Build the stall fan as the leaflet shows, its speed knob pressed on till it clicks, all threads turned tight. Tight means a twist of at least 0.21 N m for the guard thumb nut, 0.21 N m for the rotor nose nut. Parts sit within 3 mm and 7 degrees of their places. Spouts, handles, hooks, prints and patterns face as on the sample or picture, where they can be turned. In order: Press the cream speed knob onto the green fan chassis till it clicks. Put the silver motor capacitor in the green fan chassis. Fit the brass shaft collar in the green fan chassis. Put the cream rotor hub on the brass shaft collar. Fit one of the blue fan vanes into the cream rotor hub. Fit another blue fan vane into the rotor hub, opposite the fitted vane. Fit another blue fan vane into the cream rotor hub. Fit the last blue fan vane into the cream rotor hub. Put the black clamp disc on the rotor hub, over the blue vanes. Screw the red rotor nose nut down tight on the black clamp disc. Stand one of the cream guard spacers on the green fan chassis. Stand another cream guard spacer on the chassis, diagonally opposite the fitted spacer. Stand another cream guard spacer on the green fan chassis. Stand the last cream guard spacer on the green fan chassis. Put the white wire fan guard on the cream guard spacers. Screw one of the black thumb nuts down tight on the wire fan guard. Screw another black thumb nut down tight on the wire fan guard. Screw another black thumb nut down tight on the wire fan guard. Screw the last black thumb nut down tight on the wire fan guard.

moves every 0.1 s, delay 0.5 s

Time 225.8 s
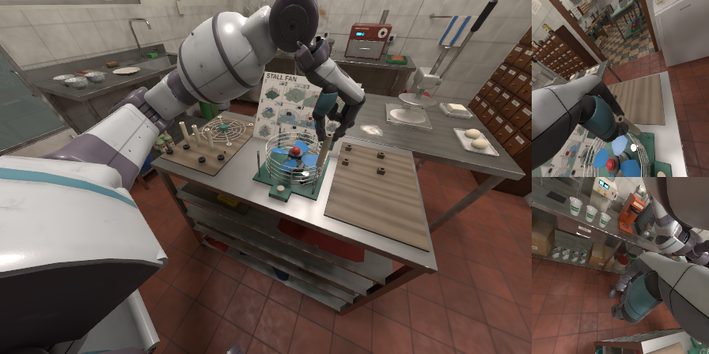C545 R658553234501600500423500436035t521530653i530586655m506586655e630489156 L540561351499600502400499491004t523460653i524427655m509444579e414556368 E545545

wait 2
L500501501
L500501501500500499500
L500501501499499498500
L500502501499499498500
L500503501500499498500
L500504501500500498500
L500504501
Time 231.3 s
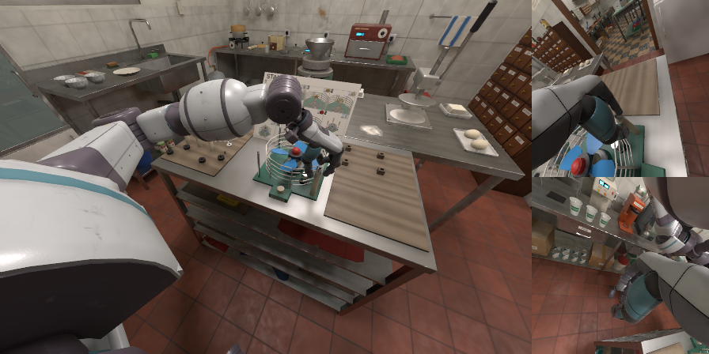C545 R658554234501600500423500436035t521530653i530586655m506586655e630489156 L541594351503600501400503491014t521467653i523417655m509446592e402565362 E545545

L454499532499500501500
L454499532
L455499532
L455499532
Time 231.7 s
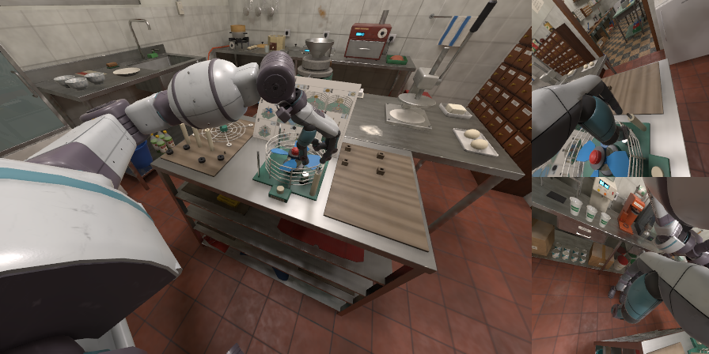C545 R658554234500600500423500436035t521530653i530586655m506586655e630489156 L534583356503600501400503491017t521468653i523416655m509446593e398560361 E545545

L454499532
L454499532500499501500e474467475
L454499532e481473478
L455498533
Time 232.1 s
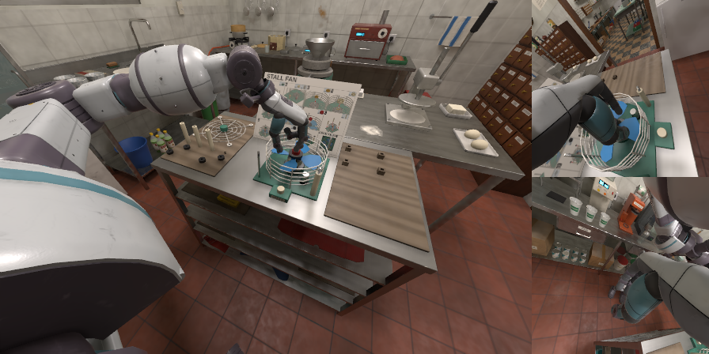C545 R658554234501600500423500436035t521530653i530586655m506586655e630489156 L515583370502600501400502491017t521468653i523416655m509446593e379546352 E545545

L454499532
L455499532500500501500
L455499532
L455499532
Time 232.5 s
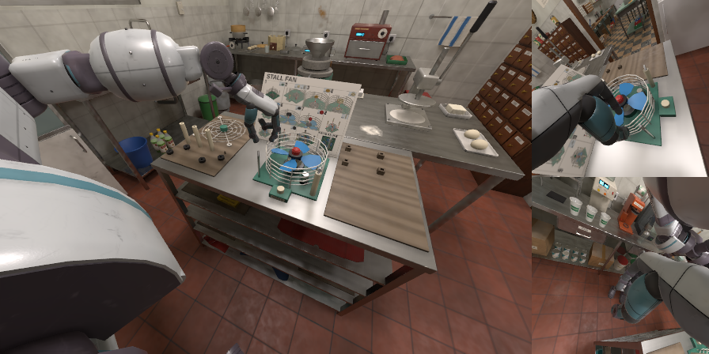C545 R658554234501600500423500436035t521530653i530586655m506586655e630489156 L496582383501600500400501491017t521468653i523416655m509446593e365530341 E545545

L455499532
L454499532500500501500
L454499532
L456499531
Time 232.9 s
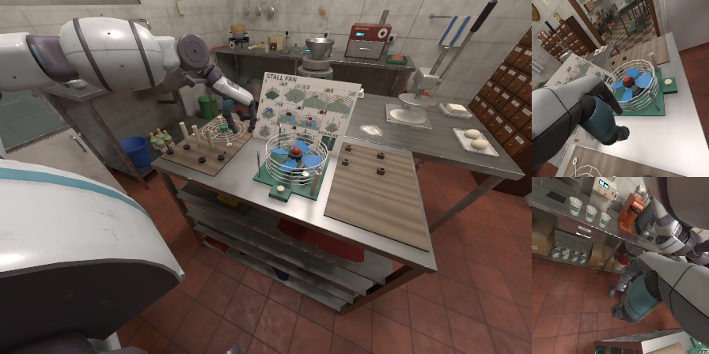C545 R658554234501600500423500436035t521530653i530586655m506586655e630489156 L476581397501600500400501492017t521468653i523416655m509446593e359520332 E545545

L459499530500500502500
L465500525
L474502518
L484504512
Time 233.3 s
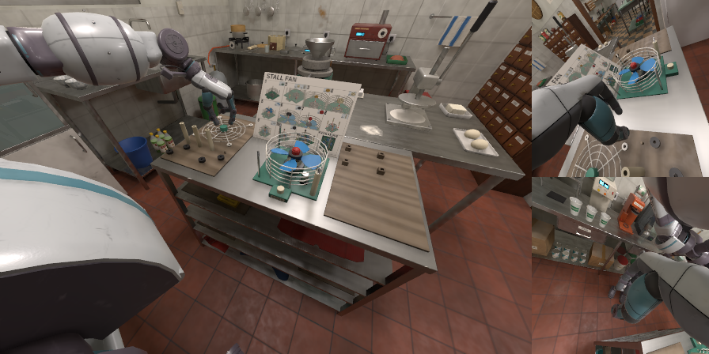C545 R658554234501600500423500436035t521530653i530586655m506586655e630489156 L457581410501600500400501492017t521468653i523416655m509446593e356517328 E545545

L492506506
L497506502
L499504501
L500503500
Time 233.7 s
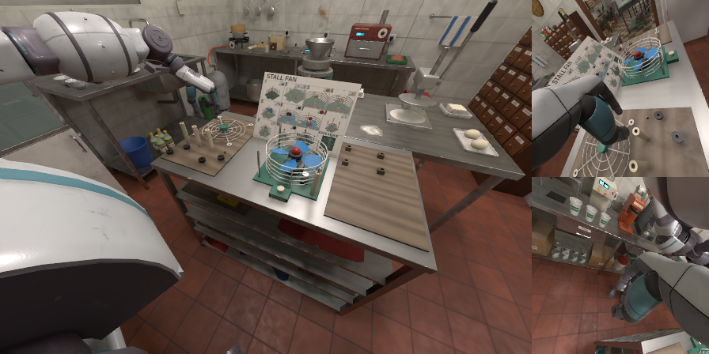C545 R658554234501600500423500436035t521530653i530586655m506586655e630489156 L441581422500600499400500492017t521468653i523416655m509446593e356518328 E545545

hold
hold
hold
hold
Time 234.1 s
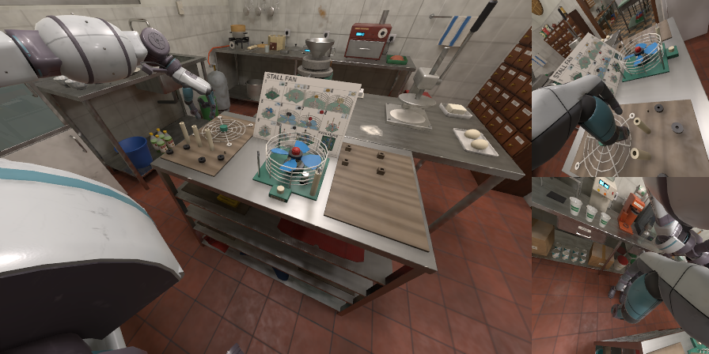C545 R658554234501600500423500436035t521530653i530586655m506586655e630489156 L437583424499600499400499492017t521468653i523416655m509446593e356519329 E545545

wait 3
L501506495
L502512489500501500500
L502518487
L502520488
L502520492500501500500
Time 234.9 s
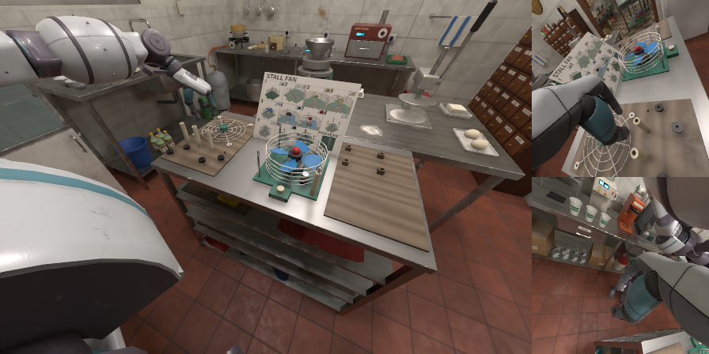C545 R658554234501600500423500436035t521530653i530586655m506586655e630489156 L437583424499600499400499492017t521468653i523416655m509446593e356519329 E545545

L500515497
L500510500
L500507500t500497500i500502500
L500505500t500498500i500501500
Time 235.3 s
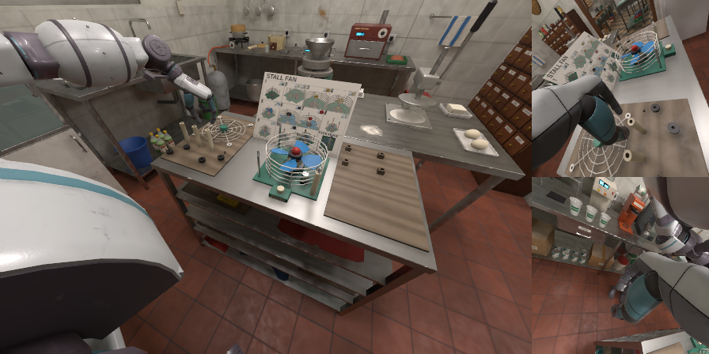C545 R658554234501600500423500436035t521530653i530586655m506586655e630489156 L438588421499600499400499493017t521468653i523416655m509446593e355518328 E545545

L500503500t500494499i500506499m500500499
Lt500499500i500501500m500499500
Lt500497499i500502499
Lt501493498i501507498m500500497
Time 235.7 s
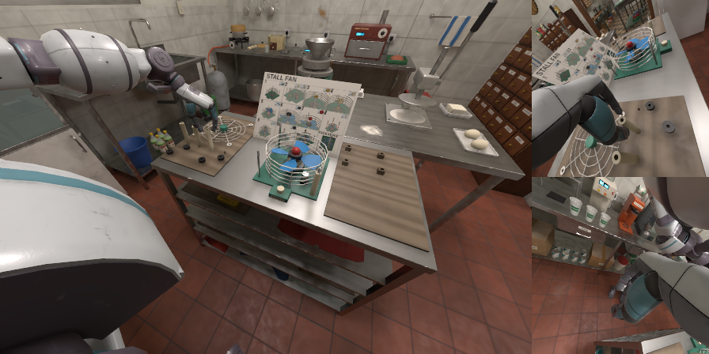C545 R658554234501600500423500436035t521530653i530586655m506586655e630489156 L438595419499600500400499494017t521468653i523416655m509446593e355518327 E545545

Lt500499500i500502500m500500501
Lt500499501
Lt499502501i499497501m500500502
Lt500493498i501506498m500500498
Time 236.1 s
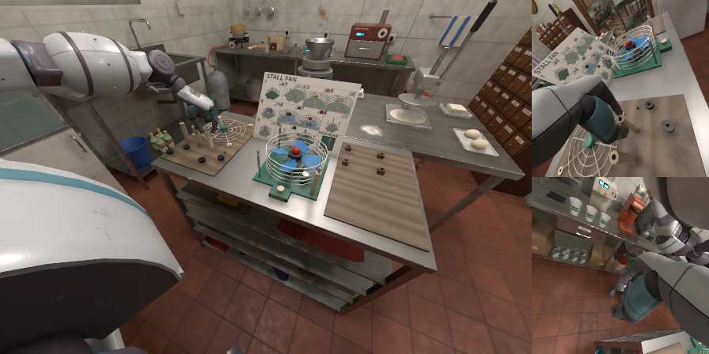C545 R658554234501600500423500436035t521530653i530586655m506586655e630489156 L438596419499600499400499494012t521464653i523419655m509446592e355518328 E545545

Lt499500500i500500501m499500500
Lt500497501i500501501m500500501
Lt500498500i500501500m500500501
Lt501488497i501511497m500500496
Lt502482494i503517494
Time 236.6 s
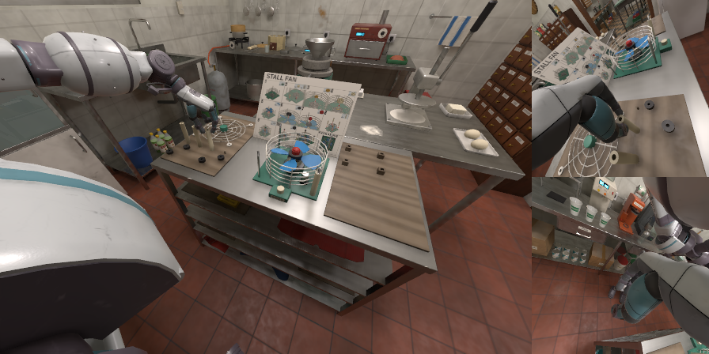C545 R658554234501600500423500436035t521530653i530586655m506586655e630489156 L438596419499600499400499494008t522462653i523421654m509446593e355518328 E545545

Lm500500496
Lm500500496
Li502515495m500500496
Lm500500496
